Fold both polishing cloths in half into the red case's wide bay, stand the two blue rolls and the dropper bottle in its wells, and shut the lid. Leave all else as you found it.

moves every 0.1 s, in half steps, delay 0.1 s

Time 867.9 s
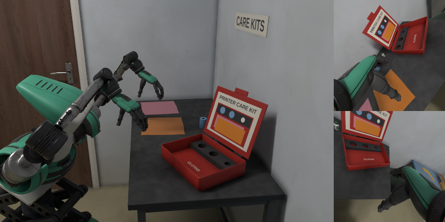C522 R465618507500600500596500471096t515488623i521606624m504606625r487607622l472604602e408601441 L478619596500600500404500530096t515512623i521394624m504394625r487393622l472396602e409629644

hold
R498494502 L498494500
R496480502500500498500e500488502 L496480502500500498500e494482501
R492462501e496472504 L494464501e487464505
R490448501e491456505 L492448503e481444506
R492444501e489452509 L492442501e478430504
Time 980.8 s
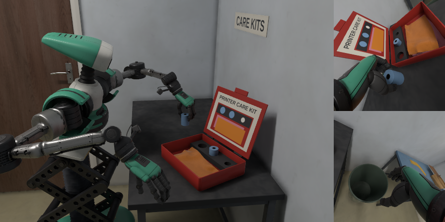C522 R490639426509600496591491459070t515504625i521589625m504590626r488590622l472592608e379605427 L526645580510599512426500567034t515485624i524435625m506438625r490458556l478458551e460600663

L566500404500524498500e580496424
L569502411502522498500e572500421
L560510426500518498500e557506429
L550520445500514496500
L533538471500508498500
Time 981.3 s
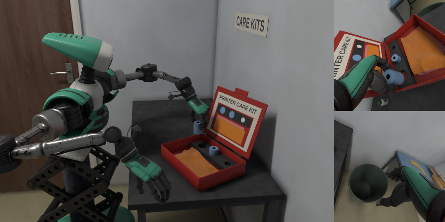C522 R490639426509600496591491459070t515504625i521589625m504590626r488590622l472592608e379605427 L542647559513599511439499579034t515485624i524435625m506438625r490458556l478458551e476600645

L519548490500504498500
L512550501
L508544505
L504526502
hold
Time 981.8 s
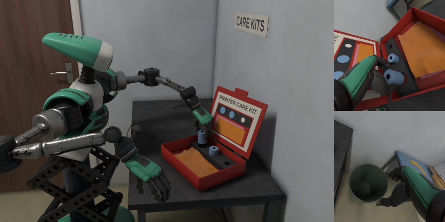C522 R490639426509600496591491459070t515504625i521589625m504590626r488590622l472592608e379605427 L545658558514598511440499580034t515485624i524435625m506438625r490458556l478458551e478605642

L500500500
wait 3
Lt501471493i498514496r500499500
hold
hold
L498500500
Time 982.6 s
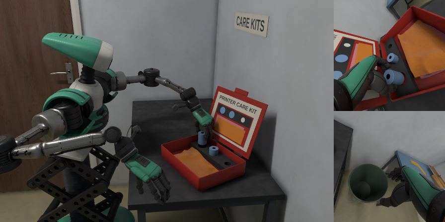C522 R490639426509600496591491459070t515504625i521589625m504590626r488590622l472592608e379605427 L545658558514598511440500580034t515485624i524434625m506438625r490457556l478458551e478605642

L498504500
L498508500
L498510500
L498510500
L500510500
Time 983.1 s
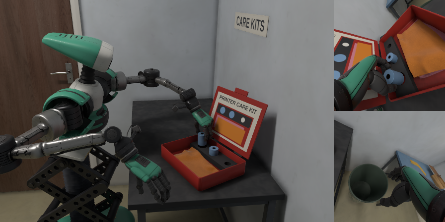C522 R490639426509600496591491459070t515504625i521589625m504590626r488590622l472592608e379605427 L545660558514598511440500580034t515485624i524434625m506438625r490457556l478458551e478606643

L500508500
L500506500
L500506500
L500508500
L498510500
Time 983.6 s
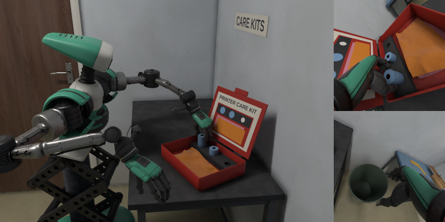C522 R490639426509600496591491459070t515504625i521589625m504590626r488590622l472592608e379605427 L545662558514598511440500580034t515485624i524434625m506438625r490457556l478458551e478607642

L498510500
L500510500
L500512500
L500512500
L500510500e500498500
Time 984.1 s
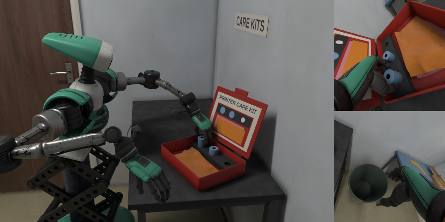C522 R490639426509600496591491459070t515504625i521589625m504590626r488590622l472592608e379605427 L545665558514598511440500580034t515485624i524434625m506438625r490457556l478458551e478608642

L500510500e500498500
L500510500
L498512500
hold
L498502500
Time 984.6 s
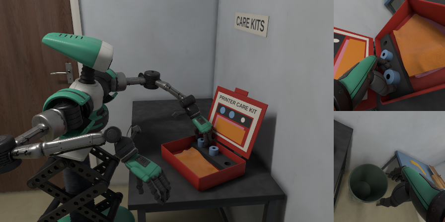C522 R490639426509600496591491459070t515504625i521589625m504590626r488590622l472592608e379605427 L545668558514598511440500580034t515485624i524435625m506438625r490457556l478458551e478609642

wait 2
Lt501481497i498509497m500508497
L500500500t500495500i500502500m500502500
L500498500t500501500i500499500m500499500
L500496500t500501500i500498500m500499500
L498492500t500501500i500498500m500498500
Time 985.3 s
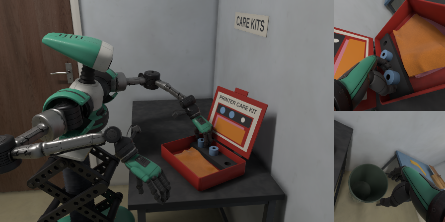C522 R490639426509600496591491459070t515504625i521589625m504590626r488590622l472592608e379605427 L545668558514598511440500580039t514488624i524433625m506436625r490457556l478458551e478609642

L498484500t500502500i500498500m500498500
L498468500t501505499i500491500m500490499r500501502l500501501
L494448501t501503500i500490500m500487500r500502504l500500503
L487426511498500502500t500499500m500490500r500501503l500501503
L477416524t500495500r500501506l501502505e481464530
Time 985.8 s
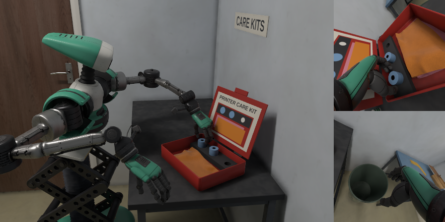C522 R490639426509600497591491459070t515504625i521589625m504590626r488590622l472592608e379605427 L544658558514598510440500580054t515491624i524423625m506423625r490459559l478459554e477605644

L462436554498500504500t500494500l501502504
L451464582497502506500r500501505l500500503
L446484599495502506500r500500502l500500502
L449492603495500506500t500499500r500500502
L469498607497500508500
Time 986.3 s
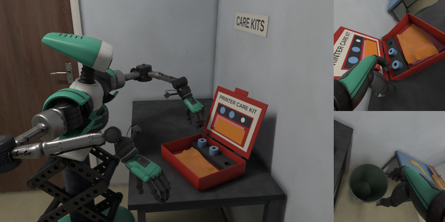C522 R490639426509600497591491459070t515504625i521589625m504590626r488590622l472592608e379605427 L532648578511599507441501581049t515485624i524422625m506422625r490460565l478461559e462602661

L495502608497502508500l501500501
L534506600497502506500e470500521
L566512587497502506500e500498500
L585514575
L590516563500500504500
